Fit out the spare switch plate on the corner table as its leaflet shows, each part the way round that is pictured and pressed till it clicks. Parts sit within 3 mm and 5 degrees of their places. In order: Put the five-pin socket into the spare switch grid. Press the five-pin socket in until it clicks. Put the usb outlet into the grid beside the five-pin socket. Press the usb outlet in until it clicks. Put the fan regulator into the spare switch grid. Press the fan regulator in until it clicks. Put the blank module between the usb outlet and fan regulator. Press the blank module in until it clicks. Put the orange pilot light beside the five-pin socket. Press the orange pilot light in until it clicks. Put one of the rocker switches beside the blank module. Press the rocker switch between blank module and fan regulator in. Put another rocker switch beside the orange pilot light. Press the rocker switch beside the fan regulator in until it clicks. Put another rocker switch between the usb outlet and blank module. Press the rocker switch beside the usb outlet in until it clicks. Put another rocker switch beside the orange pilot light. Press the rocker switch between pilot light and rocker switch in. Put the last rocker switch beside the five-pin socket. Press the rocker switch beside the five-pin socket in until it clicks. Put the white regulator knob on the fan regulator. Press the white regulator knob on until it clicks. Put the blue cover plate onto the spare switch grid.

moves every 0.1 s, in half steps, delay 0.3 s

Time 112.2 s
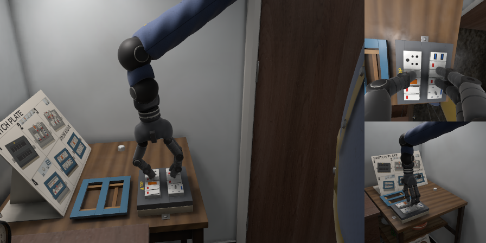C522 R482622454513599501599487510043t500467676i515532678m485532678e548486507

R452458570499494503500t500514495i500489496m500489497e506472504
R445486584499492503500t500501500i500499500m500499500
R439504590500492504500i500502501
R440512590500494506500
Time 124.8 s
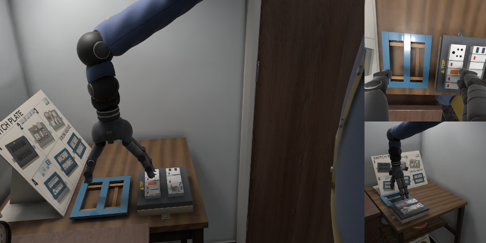C522 R451619444505600501599495512152t500408676i515591678m485591678e526483497

R468514502
R478508500
hold
hold
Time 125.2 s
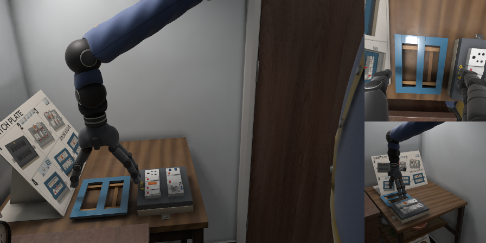C522 R440623445502600500599498512152t500408676i515591678m485591678e521486494

hold
hold
R500516500499500503500
R500534500499502503500
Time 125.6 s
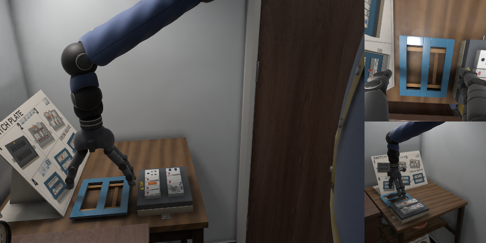C522 R437625445501600500599499512152t500408676i515591678m485591678e519488493

R502542499
R501538497
R501528497
R501516497e493510494
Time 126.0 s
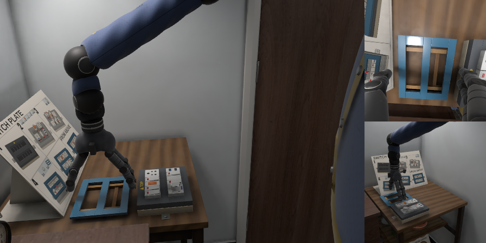C522 R437628446500600500599500511152t500408676i515591678m485591678e519490493

R501504497
R501498497
hold
hold
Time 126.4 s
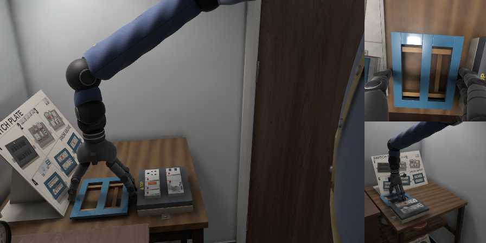C522 R437635446500600500599500511152t500408676i515591678m485591678e518494492

Rt500505500i500495500m500496500
Rt500506500i500494500m500495500
Rt500505500i500495500m500495500
Rt500503502i500498501m500498501
Rt500512505i500491504m500492504
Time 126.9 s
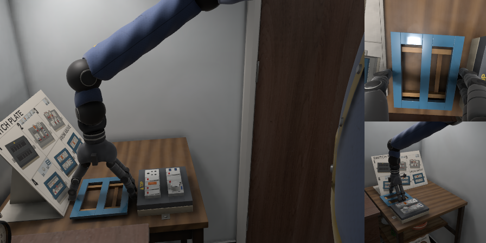C522 R437635446500600500599500511152t500408676i515591678m485590678e518494491

R499492498t500520506i500485505m500485505
R501476497t500522506i500482505m500483505
R506454498t500522505
R523436499
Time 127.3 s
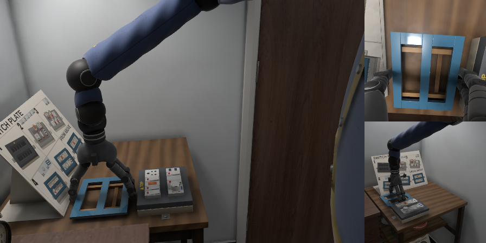C522 R437635446500600500599500511152t500412677i515587678m485587678e518494491

R544428502
R566436504m500483504
R582454507
R590472510e568478538
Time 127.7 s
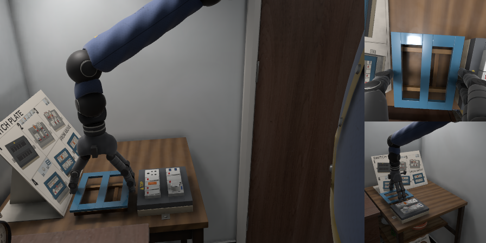C522 R439628446499600500599501511150t500413678i515586679m485586679e521489494

R594482509
R595490508
R594494509
R586500507
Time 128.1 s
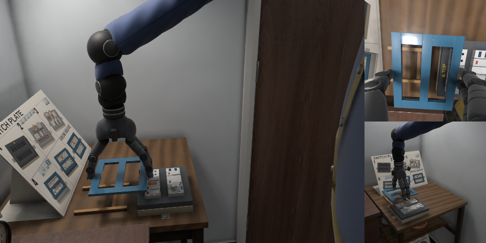C522 R455618448499600500599501511150t500413677i515586679m485586679e535483502

R578504506
R560506505
R542508503
R519514499
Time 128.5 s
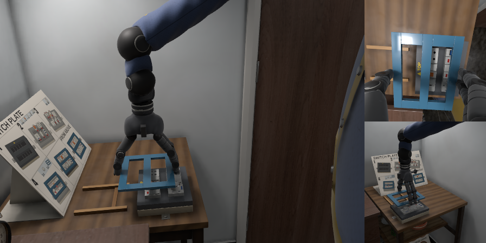C522 R474617450499600500599501511150t500413677i515586679m485586679e550482509

R506520498e503512501
R501520497e497510499
R501516497e497508499
R501508497
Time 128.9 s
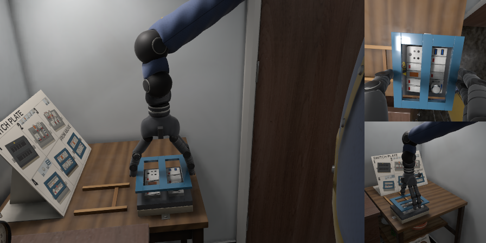C522 R483619451499600500599501511150t500413677i515586679m485586679e558484511

hold
hold
R500500496499500503500
R502504495
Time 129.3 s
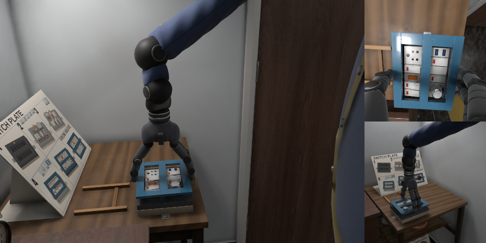C522 R483623451500600500599500511150t500413677i515586679m485586679e556485510

R502508495501500502500
R500510496
R499512498
R499510498
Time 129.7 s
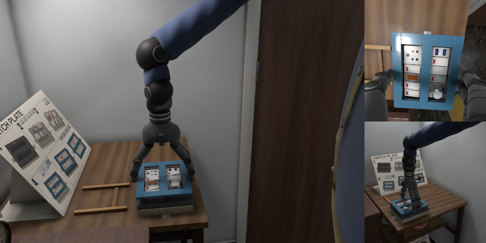C522 R483624451499600499599501511150t500413677i515586679m485586679e557486511

R501506497
hold
hold
hold
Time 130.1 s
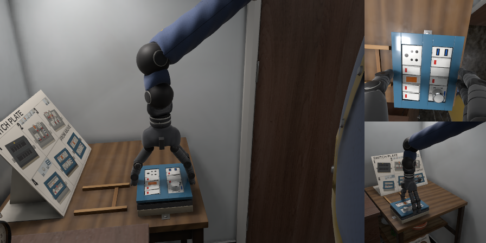C522 R483627450499600500599501511150t500413677i515586679m485586679e557488510

R501504497t500532506i500473506m500474506
R501510497t500540506i500467506m500468506
R501514497t500541505i500466506m500467506
R501520497
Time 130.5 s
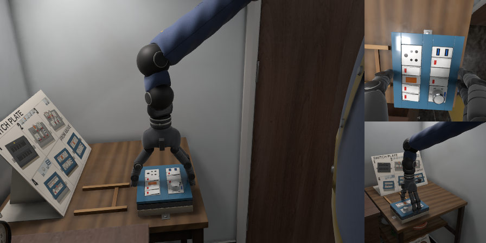C522 R483627450498600500599502511150t500413677i515586679m485586679e557488510

R501526497t500542505i500467506
R501528497
hold
hold
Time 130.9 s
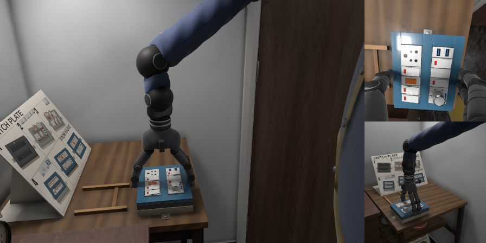C522 R483628451499600500599501511150t500414677i515586678m485586678e556489510

hold
R506506498
R506490498
R503490497
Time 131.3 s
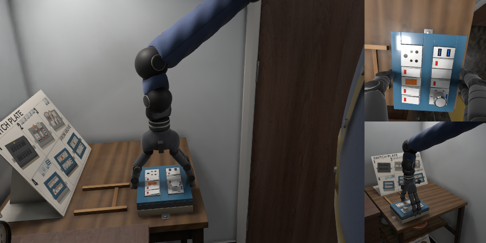C522 R483629450500600500599500511150t500415678i515588678m485588678e555489510

R503490497
hold
hold
R503494497t500531506i500475506m500476506e508494503
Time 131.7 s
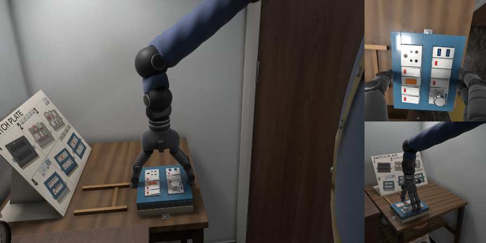C522 R483629451500600500599500511150t500415678i515587678m485587678e556489510

R501496497t500510503i500492503m500492503
Rt500499500i500501500m500501500
R501494497t500498500i500502500m500502500
R503474497t500498500i500502500m500502500
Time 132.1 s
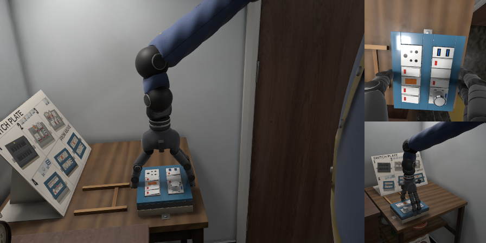C522 R483629451499600500599501511150t500414678i515587678m485587678e555488510

R501450497t500498500
R497422499505500509500t500498500
R494408500511500517500t500498500
R491410505519500527500e546462514
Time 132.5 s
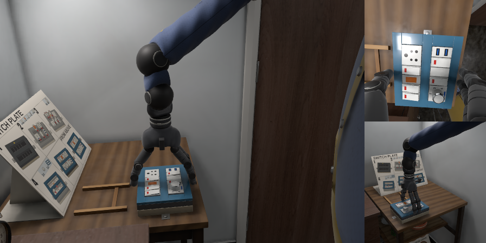C522 R484625450499600500599501511152t500411677i515590678m485590678e556487510

R488424507525500536500e544472513
R484438508529500542500i500501500e541488512
R484448508530500544500
R482450509530500544500
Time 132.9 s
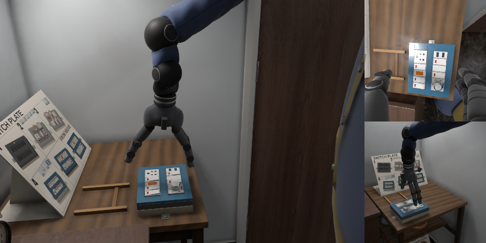C522 R482610452487599507599512511152t500408677i515590678m485590678e564480513

R483454507530500544500
R485458506527500541500
R487464505525500537500
R490472502520500529500e569532507
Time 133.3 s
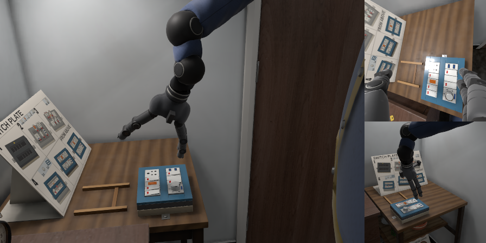C522 R477598454458587526591538517152t500408677i515591678m485590678e571479514

R496480501514502520500m500501500
R497486499
hold
R496492491501498502500
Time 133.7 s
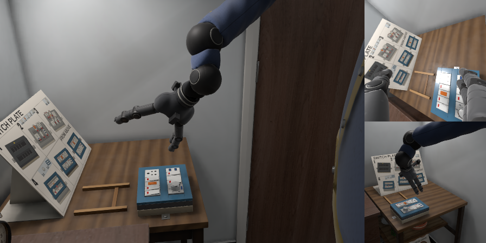C522 R474591457439569540579556524152t500408677i515591678m485590678e579485515

hold
R500494494
hold
hold
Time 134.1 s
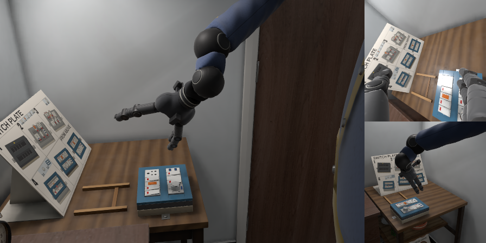C522 R474589458436564542576559526152t500408677i515591678m485591678e584487516

hold
hold
hold
hold
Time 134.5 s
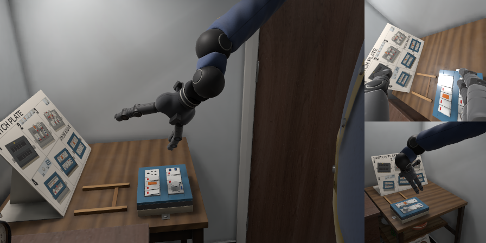C522 R474589457436564542576559526152t500408677i515591678m485591678e585487516

hold
hold
hold
hold
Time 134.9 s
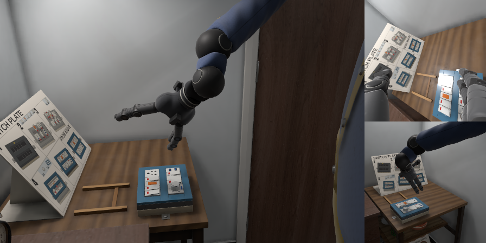C522 R474589457436564542576559526152t500408677i515591678m485591678e585487516

hold
hold
hold
hold
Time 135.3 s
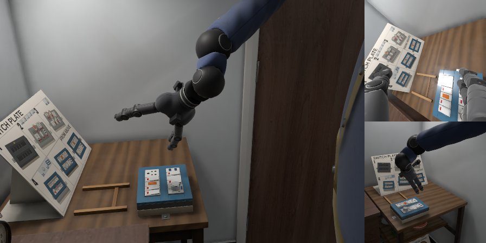C522 R474589457436564542576559526152t500408677i515591678m485591678e585487516

done
